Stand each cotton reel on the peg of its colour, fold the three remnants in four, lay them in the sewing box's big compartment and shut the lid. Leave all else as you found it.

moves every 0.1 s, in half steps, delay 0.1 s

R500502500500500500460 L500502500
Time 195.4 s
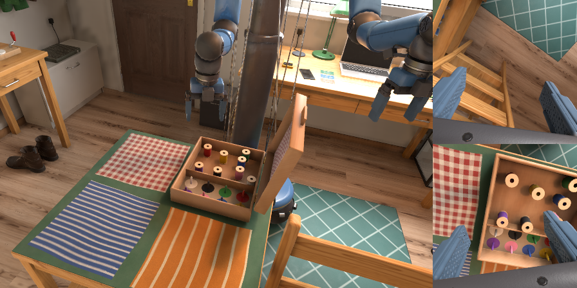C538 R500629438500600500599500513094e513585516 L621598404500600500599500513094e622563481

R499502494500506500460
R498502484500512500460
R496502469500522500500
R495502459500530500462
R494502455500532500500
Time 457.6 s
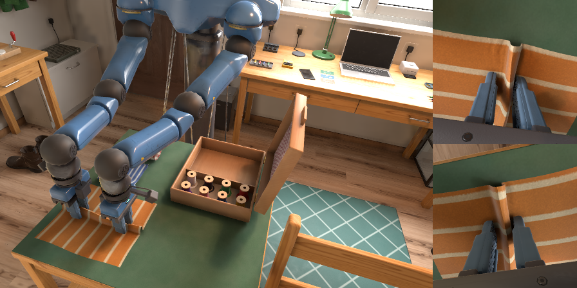C538 R415677377500600499527500596024e423624453 L448677367500600500472500404023e490621434

L497516490502500500497
R500516486500500500497
R500516486 L499516490500500500497
R500516486502500500497
L499516492502500500497
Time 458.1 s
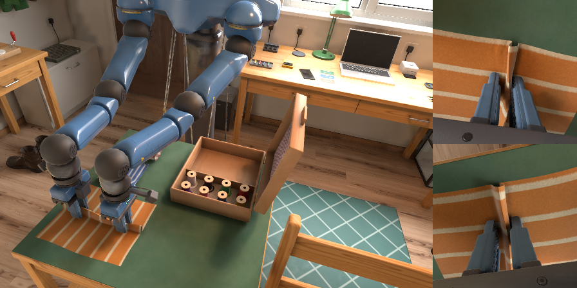C538 R414677377500600499527501596019e423625454 L448677367499600500473500404017e490621433

R500516486500500500497
L497518490500500500497
R500516486500500500497
L499518492502500500497
R500516486500500498497
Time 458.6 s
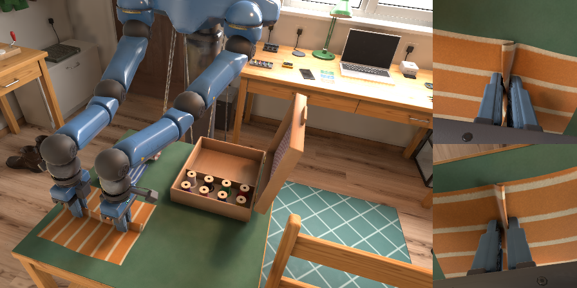C538 R415677377500600499527501596013e423624453 L448677367499600500473500404010e490621434

L497516490500500500497
R498516486502500500497
L499518492502500500497
R500514486500500500497
L499516492
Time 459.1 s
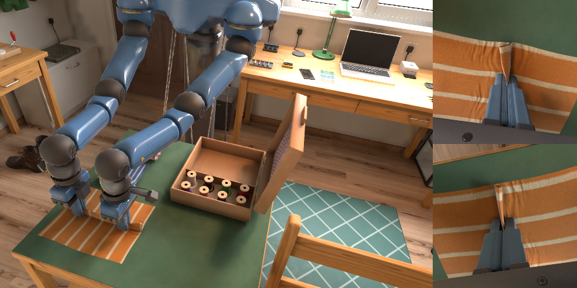C538 R414677377500600500527500596002e423624453 L448677367499600500473499404002e490621433

hold
R500516486
L499516492500500500506
R500516488502500500506
hold
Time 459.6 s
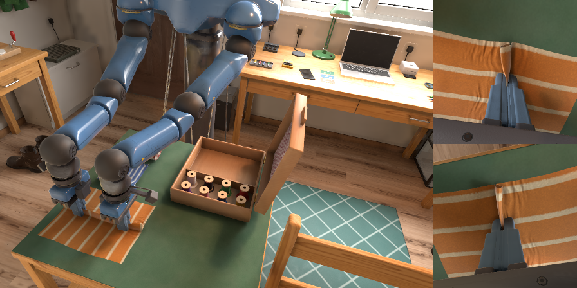C538 R414677377500600499527500596002e423624453 L448677367499600499473499404002e490621434

hold
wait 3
R500514486
R500510486 L499510492
R500502488e486522512 L499504492e487494510
R500492488e486512512 L499494494e487482510
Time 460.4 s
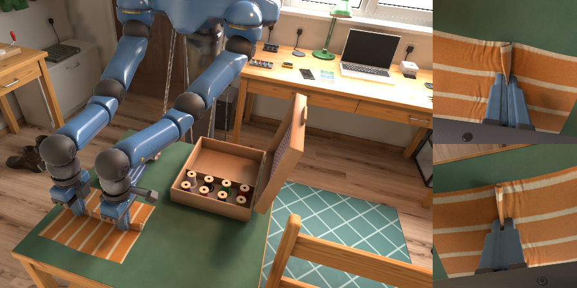C538 R414677377500600500527500596002e423623453 L448677367499600499473499404002e490622434

R500480488e487502510 L499480494e487476510
R501472490e487498510 L499472496e487474510
R502466488e487492510 L499466494e485468510
R500462488e487488510 L499462492e485464510
R500458486e487486510 L499458492e485464510
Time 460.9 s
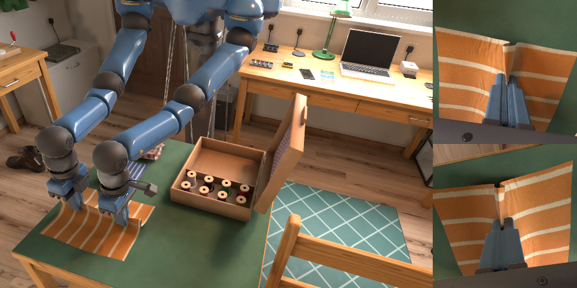C538 R414669377500600500527500596002e423616453 L448670367499600500473500404002e490613434

R500456486e487486508 L499454494e485464510
R502458488e487488510 L499458494e485466510
R502464488e487492510 L499464494e485466510
R502468488e487492510 L499468494e485468510
R500466488e485492510 L499466492e485466510
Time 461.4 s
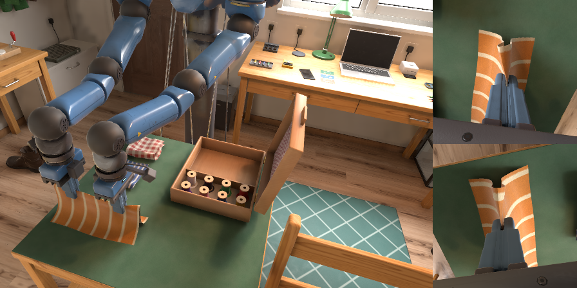C538 R414658377500600500527500596002e423604453 L448658367499600500473500404002e490601433

R500464488e485492510 L499466492e485466510
R500468488e485492510 L499468494e485468510
R502466486e485490510 L499466494e484466512
R502464486e485490510 L499462492e485466510
R500464486e485494510 L499464492e485468510
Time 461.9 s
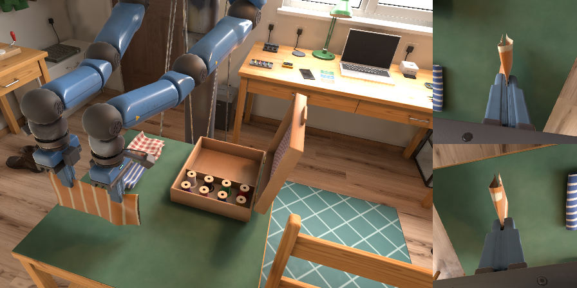C538 R414646377500600500527500596002e423592453 L448646367499600500473500404002e490590433

R500466486500500500500e484496512 L499468492e484470512
R500468486e484494512 L497468494e484468512
R500464486e484490512 L499464494e484464512
R500460488e485488510 L499460494e484464512
R502458486e485490510 L499458492e485464510
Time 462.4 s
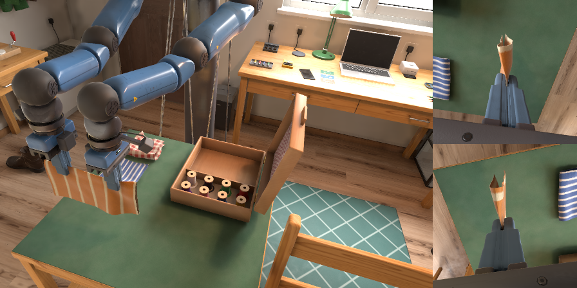C538 R414634377500600499527500596002e423581453 L448634367499600500473500404002e490579433

R502462486e485492510 L499462492e483466510
R500466486e484492512 L499466492e482466512
R500464486e484490512 L497464492e482466512
R500464486e484492512 L497464492e482466512
R500462486e484492512 L499462492e482466512
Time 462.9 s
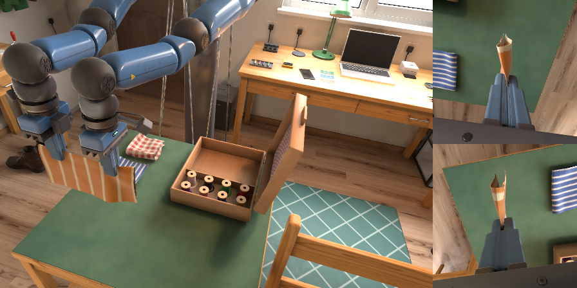C538 R414622377500600500527500596002e423569453 L448622367499600500473500404002e490566433

R502462486e484492512 L499462492e482466512
R502460484e484492512 L499462492e482466512
R500466484e484494512 L499464492e482468512
R500466484e482494512 L499464492e482468512
R500464484e482494512 L497464492e482468512
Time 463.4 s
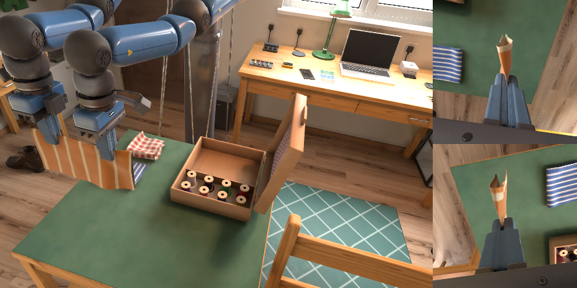C538 R414611377500600499527501596002e423557453 L448611367499600500473500404002e491554433

R500462484e482496512 L497464492e482468512
R500464486e482498512 L497466492e482470512
R500466484e482498512 L499466492e482470514
R502466484e482498512 L499466492e482470514
R502464484e482498512 L499464490e482470512
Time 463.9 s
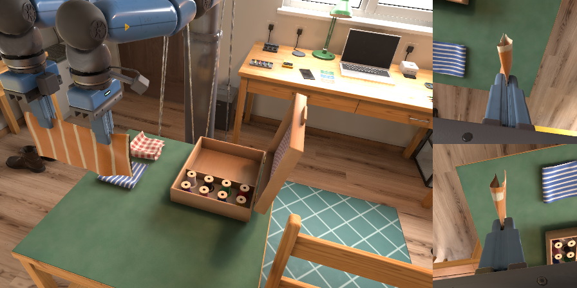C538 R414599377500600499527500596002e423545453 L448599367499600500473500404002e491543433

R500466484e482500512 L499466490e482470512
R500468484e482500512 L497468492e482472514
R500468484e482498512 L497466492e482472514
R500466484e482498514 L497464490e482470514
R500466484e482500514 L499468490e482470514
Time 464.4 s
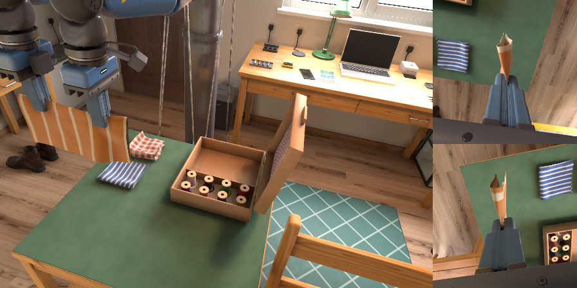C538 R414589377500600499527500596002e423534453 L448589367499600500473500404002e491532433

R500472482e482500514 L499472492e482472514
R500480482e482504514 L499478492e480474514
R500486482e482516514 L497486490e480484514
R500494482e482528514 L497494490e480498514
R500498482e482536514 L497498490e480506514
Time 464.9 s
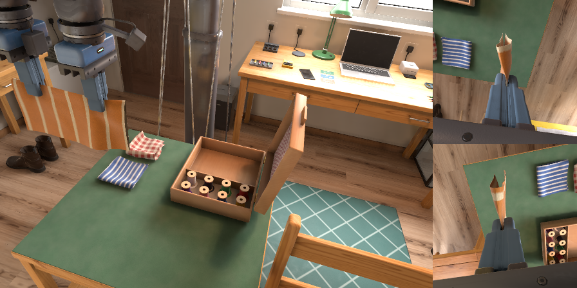C538 R414580377500600499527501596002e423524453 L448580367499600500473500404002e491522433

hold
hold
hold
R503514490500502500504 L500514498500500500504
R504526499 L503526506
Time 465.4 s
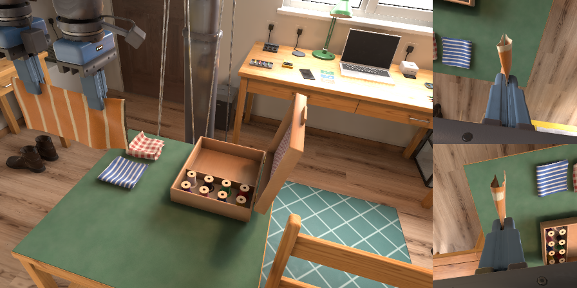C538 R414580377500600499527501596002e423523453 L448580367499600500473499404002e491521433

R507538507502500500500 L506538517
R508544513 L507542521502502498500
R508548517 L509546523
R508548517502500500500 L509546521
R510546519 L509548523
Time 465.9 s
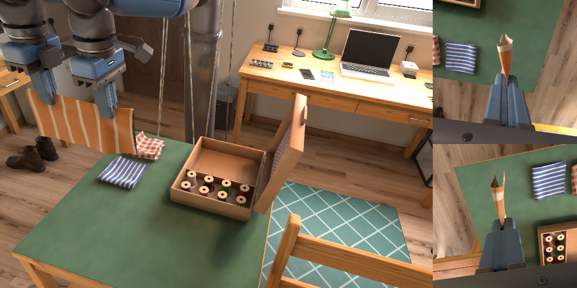C538 R416590383500600500528500596002e424538458 L450590374500600500472500404002e493538438

R510546519 L507546523
R510546519 L509546523
R509546521 L509546523
R509544523 L509544525
R509542525 L509542527
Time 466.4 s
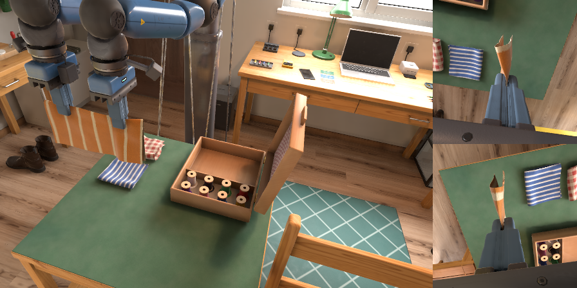C538 R418600391500600500528500596002e426552466 L452600381500600500472500404002e496552446

R511542526 L510542530
R511542528 L510542530
R511542528502500500500 L510542530
R511542528 L510540530
R511542528 L510542530
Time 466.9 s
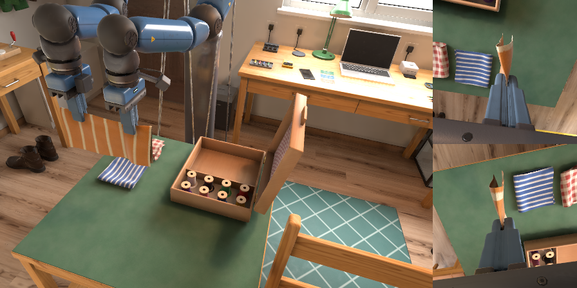C538 R421611400500600501528499596002e427563475 L455611390500600500472500404002e499563454

R511542528 L510542530
R511542528 L510540530
R511540528 L510540530
R509534521 L509536523
R508526515 L506526515
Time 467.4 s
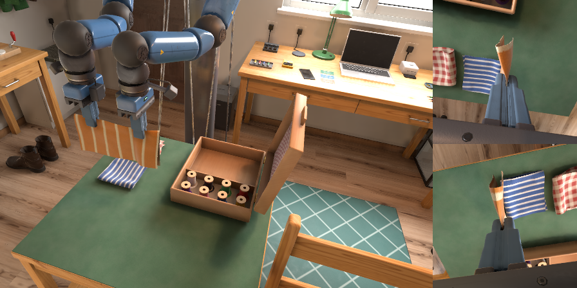C538 R424622410500600501528499596002e428572484 L458622400500600500472500404002e503572463

R503516504 L503514506
L502508500
hold
hold
hold
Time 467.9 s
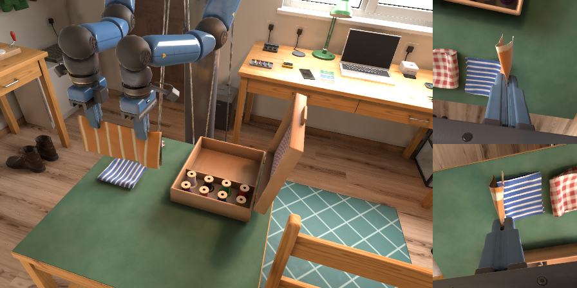C538 R424624412500600501528499596002e429574487 L458624402500600500472500404002e504574466

hold
hold
L501502496
hold
hold
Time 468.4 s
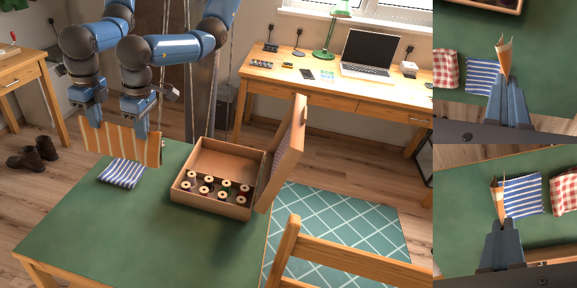C538 R424624412500600501528499596002e429574487 L458624402500600500472500404002e504574466

hold
R506510503500512498500 L503510506502488500500
R511516511502524498500 L506514515504476501500
R512516516504526499500 L508516517504472501500
R512514516504526499500 L508516517504472501500
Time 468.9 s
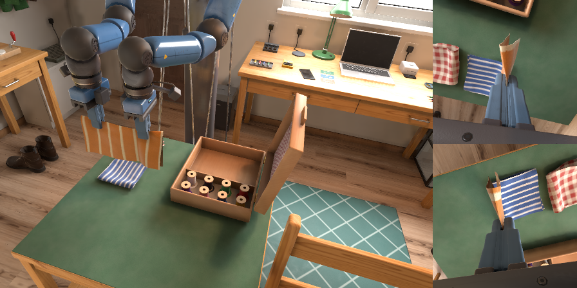C538 R425626414501600502538498592002e429575489 L459625405500600502484502401002e505575467

R512516516502526498500 L508516517504474501500
R510516513502526498500 L506516517504474501500
R510518513504528499500 L506516517504472499500
R510518515504528499500 L506516517504472499500
R510516515502526498500 L506516517504474501500
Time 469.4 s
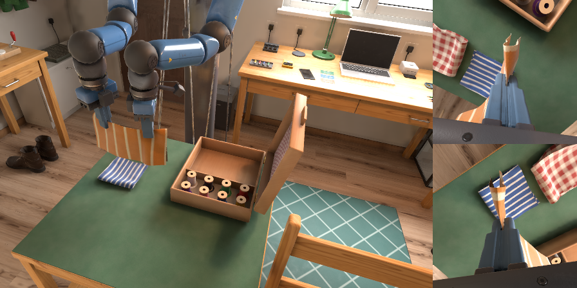C538 R428629420503600504561495579002e429578493 L461629411499600505510505401002e507578471

R512514514502526496500 L508516517504474501500
R514510514505526495500 L508510517506472503500
R517506512505526495500 L508506517508472503500
R517506512505528493500 L506504515508474503500
R517506512505528493500 L506504515507474505500
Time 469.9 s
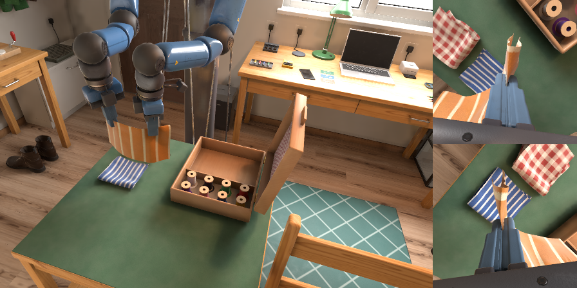C538 R431631425508600505577491563002e429580497 L462630416496600509534509406002e510581475

R517504510505526493500 L506504515509474505500
R519504512505526493500 L506504517509474505500
R519504512505526493500 L508504515508474503500
R517504512503526492500 L508506515508474503500
R517504512503528492500 L506504515507472505500
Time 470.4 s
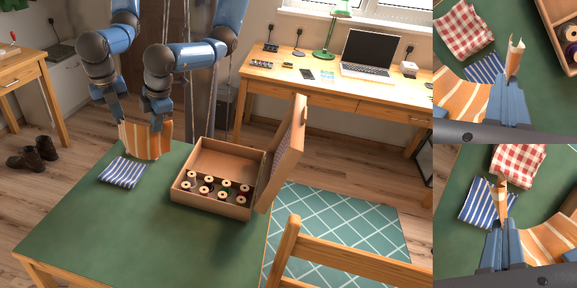C538 R436631430517598506591482538002e429582501 L464631422489598514557518420002e514583478

R519504510505528493500 L506504517507472505500
R521504511503524492500 L504504517507476505500
R523504513501522490500 L504504517507478507500
R525504511501522490500 L504504519505478507500
R525504511503522490500 L504504519505478507500
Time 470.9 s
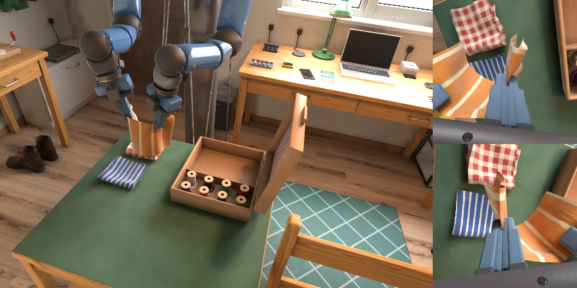C538 R441630434525597503595475517002e429585507 L465631427480597517572526436002e518586483

R525504511501522490500 L504504519505478509500
R525506513501522492500 L506504519507478509500
R525504511501522492500 L506504517507478507500
R525504511501522490500 L504504517505478507500
R525504511499518490500 L502504518505484507500
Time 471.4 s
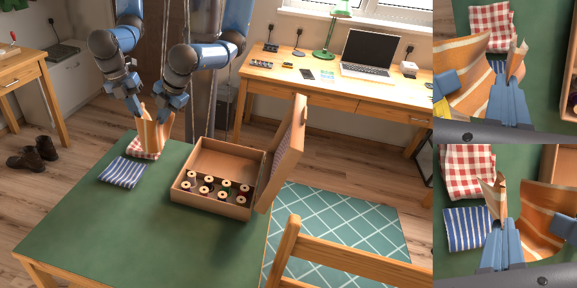C538 R448630438534594497594466494002e430587514 L466630434469594516583535456002e522588490

R527504511499512492500 L500504518505488507500
R527504509499508492500 L500504518503490506500
R527504509499508492500 L502504518503492508500
R527506509499508494500 L502504516503492508500
R527504509499508494500 L500504516503492506500
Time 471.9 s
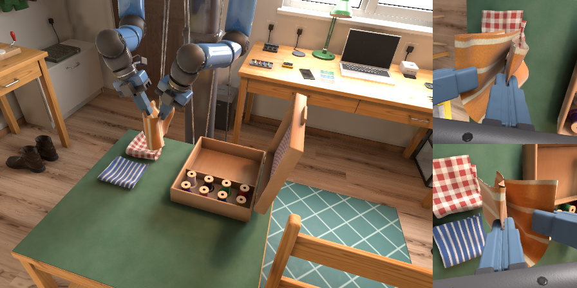C538 R455631443541591492589458484002e430589522 L466630440461591515584542467002e526590498

R518504504501506496500 L501504508
hold
hold
hold
hold
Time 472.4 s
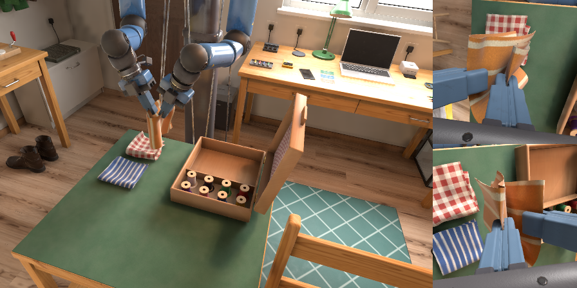C538 R458631444543590491588456482002e430590525 L466630442459590515584544469002e528591501

hold
hold
hold
hold
R501504496
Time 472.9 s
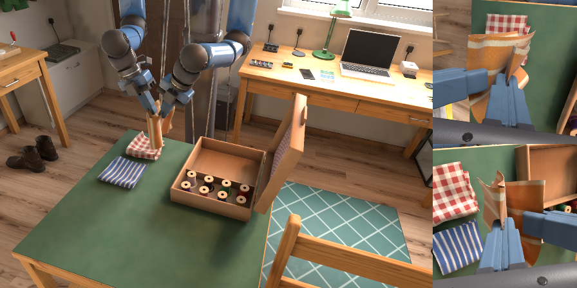C538 R458631444543590491588456482002e430590524 L466630442459590515584544469002e528591501

hold
hold
R515504494500500498500 L515504494500498498500
R535504490499500496500 L535504490499498496500
R548504488499500496500 L548504488499500496500
R550504486499500494500 L550504488501502494500
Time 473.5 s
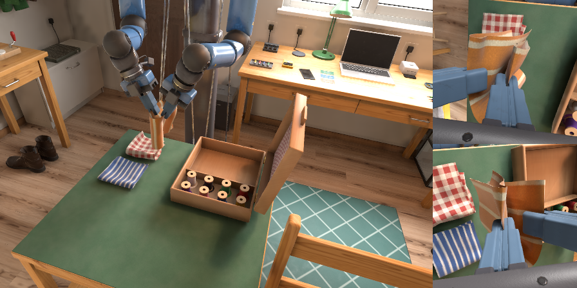C538 R461631443544589490587455482002e431590524 L469630441460590514585543470002e528591502

R548504486499500494500 L550504488499500494500
R546504488499500494500 L548502486499500494500
R546504488499500494500 L546502488499500494500
R548504488499500494500 L546504488499500494500
R548504488499500494500 L548504488499500494500
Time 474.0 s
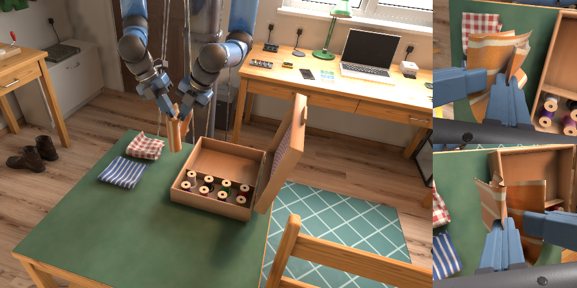C538 R473631441548587489585451482002e433589521 L481630439464592513587539469002e530591503

R548504488 L550502486499500494500
R550504486499500494500 L550504486499500492500
R552506486497500490500 L552506486499500492500
R554508487497500490500 L554504487499500490500
R552508486497500492500 L554504487497500490500
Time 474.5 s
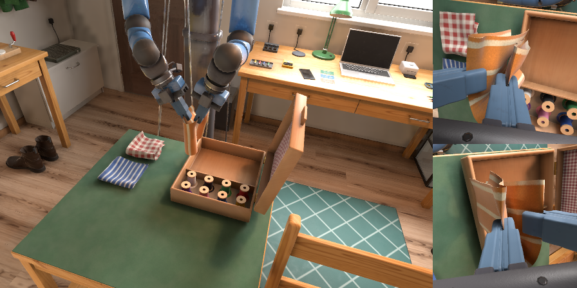C538 R488631438554583488582445483002e436588518 L496630436470595511589532469002e531591503

R554508487497500490500 L552504486497500490500
R554508487497500490500 L554506489497500490500
R554508487497500490500 L554506487497500490500
R554506487497500490500 L554506487497500490500
R554508487497500492500 L554504487497500490500
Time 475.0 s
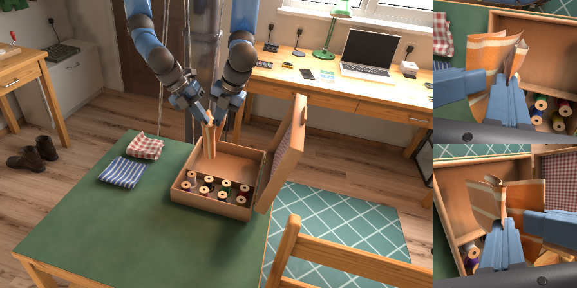C538 R503632436562578486576437485002e440587514 L511630434479597509592523468002e532591503

R554508487497500492500 L552504486497500490500
R548510486497500492500 L548508486499500492500
R542516485499500492500 L540514487499500492500
R538518485499500494500 L536516486499500492500
R536518484499500494500 L536516486499500494500
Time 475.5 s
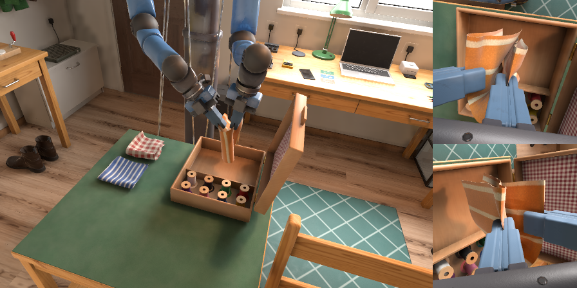C538 R516633433568572484571431487002e444585510 L524631431487599507594514468002e533591502

R536518484499500494500 L536516486499500496500
R536520486499500496500 L534516486499500494500
R538518485499500496500 L534516486499500494500
R538520485499500494500 L536516486499500494500
R530520486 L530518488
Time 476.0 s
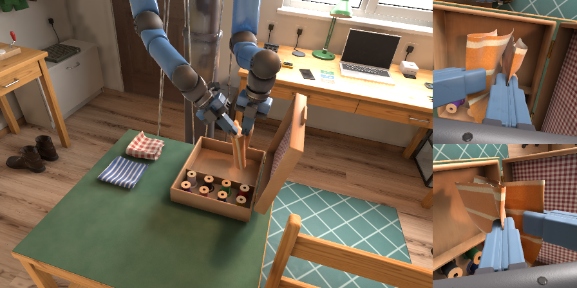C538 R526637431571568483567427488002e449581505 L533634429492600505594509468002e534591500

R520522488498500498500 L519520490499500496500
R515524490 L513520494
R513526492500500498500 L511520495
R515524490501500496500 L511522493500500498500
R515524490 L513522492
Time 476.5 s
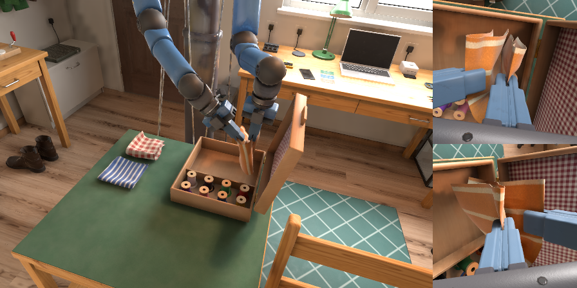C538 R531641429573566483565425488002e453579501 L538638427495600504594506467002e534591500

R516526488 L513522492498500498500
R518526488500502498500 L513520494499500496500
R513522490 L509516495
R507514491
hold
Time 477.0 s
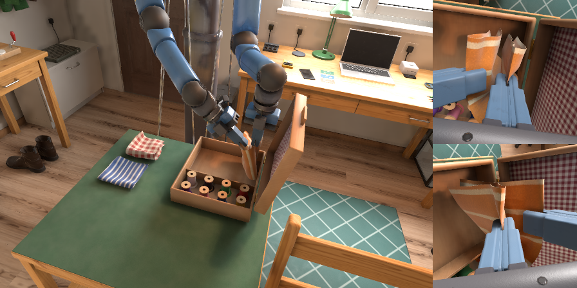C538 R534646428574565482563424488002e456575497 L542642426498600504594503467002e534591499

hold
hold
hold
hold
R505512493500498500500 L502506496
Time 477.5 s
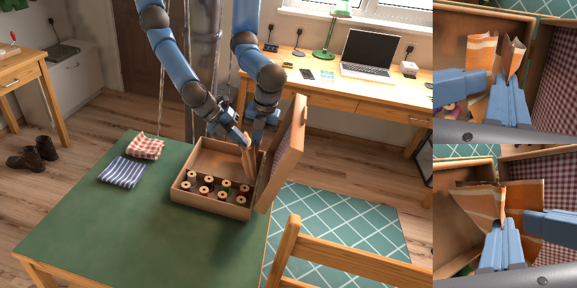C538 R534646428574565482563424488002e456575497 L541642426498600504594503467002e534591499

hold
hold
hold
hold
hold
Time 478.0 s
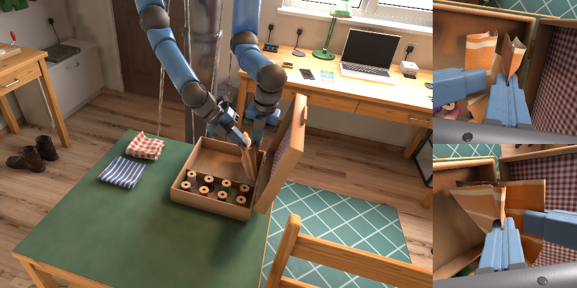C538 R534646428574565482564424489002e456575496 L542642426498600504594503467002e534591499

R505516493 L501514496502500502500
R505522495 L499520496
R503524492500500502500 L499522496502502502500
R501524492 L496522498
R497524494502500502500 L492520499499500504500
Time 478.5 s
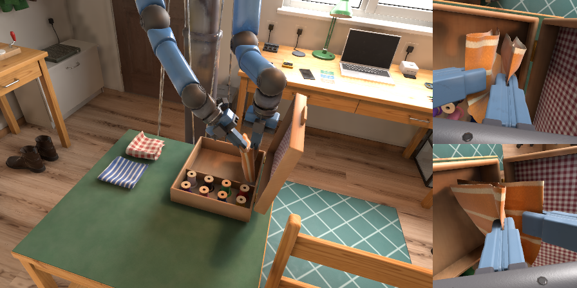C538 R534648428574565482564424489002e457575496 L541645426496600505594505467002e535590499

R490526497501502504500 L486522500501500504500
R488526497501500504500 L484522502501500504500
R486526496501500504500 L484520502501500504500
R486526496501500504500 L484522502501500504500
R486528498501500504500 L484524500501500506500
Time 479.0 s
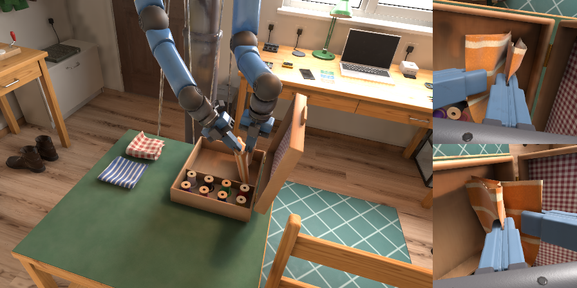C538 R529652430571568482567427487002e455575496 L537650428493600506594509467002e534591500

R486528498501500504500 L482524502501500506500
R484530498501500504500 L480524501501500504500
R482530498503500506500 L480526501501500504500
R480530499503500506500 L479526503501500506500
R480530499501500506500 L479526503501500506500
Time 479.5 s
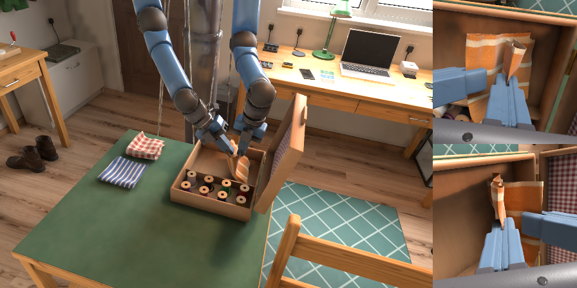C538 R524657431568571483570430486002e453577498 L532655429488599507593513467002e534591500

R482530500501500506500 L479526503501500506500
R482528498501500504500 L479526503503500506500
R482528498501500504500 L478526501503500506500
R484526500501500504500 L480522501501500504500
R484524498501500504500 L484518502499500504500
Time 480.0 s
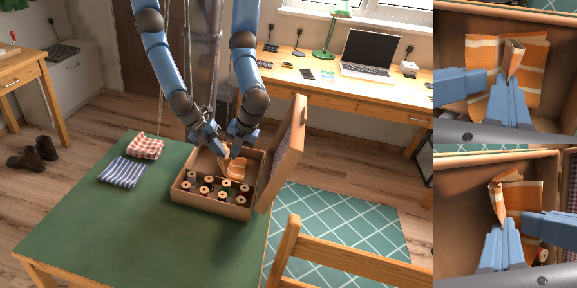C538 R517663433564575484574434486002e451578499 L525661431482598509592520467002e533591501

R484522498501500504500 L484516502501500504500
R486520498501500504500 L484516502
R486518498501500504500 L484518502501500504500
R486518498 L484518502
R486520500502500502500 L484516502501500504500
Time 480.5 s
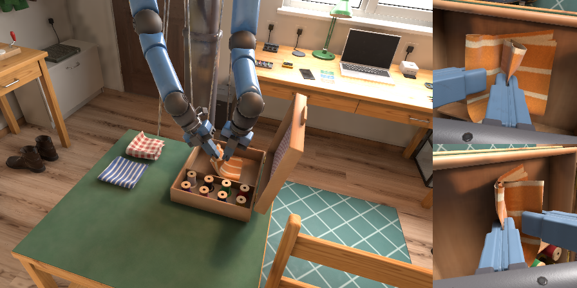C538 R512666435561578485576437485002e449580501 L520665432479597509592523467002e533591501

R484520498501500504500 L482516502501500504500
R484520498501500504500 L482516502501500504500
R486518498502500502500 L486516500
R494514497502500502500 L492512499
R501512494
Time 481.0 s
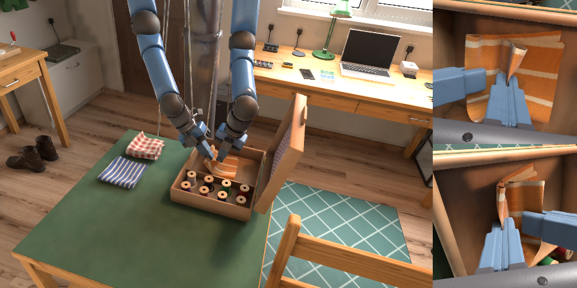C538 R507669436559579486578439484002e447581502 L515668434476597510591526468002e533591501

hold
hold
R503508492500500500514
hold
hold
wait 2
